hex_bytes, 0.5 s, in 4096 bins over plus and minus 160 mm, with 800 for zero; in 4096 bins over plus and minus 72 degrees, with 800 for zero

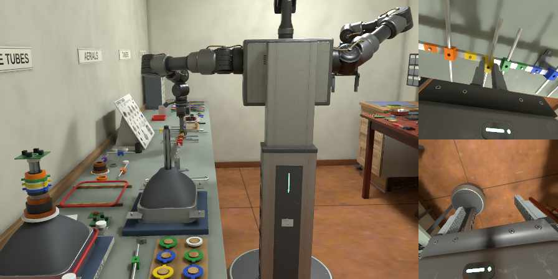R 700 203 1945, 1 100 0, 100 -1 5, 110. L -157 406 2014, 0 100 0, -1 0 100, 17. Base. Camera 516, 0 23 97, 100 2 0

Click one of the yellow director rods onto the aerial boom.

8008008008008008000008028028E18008007F1FFF800800800
